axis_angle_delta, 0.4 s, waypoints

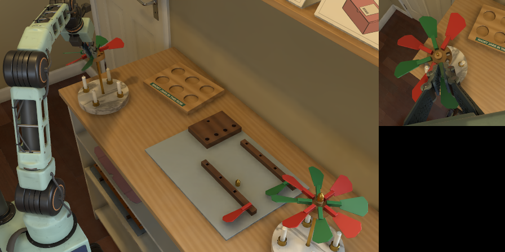R 414 456 1098, 34 33 -88, 74 -67 3, 9. Base. Camera -91 -937 2019, 41 62 -67, 83 -56 -2

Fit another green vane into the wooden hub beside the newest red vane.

position: -0.8 0.6 0.0; rotation: 0.08 -0.04 -1.00 15.8; gripper: 0.1
base: 0.0 0.0 0.0
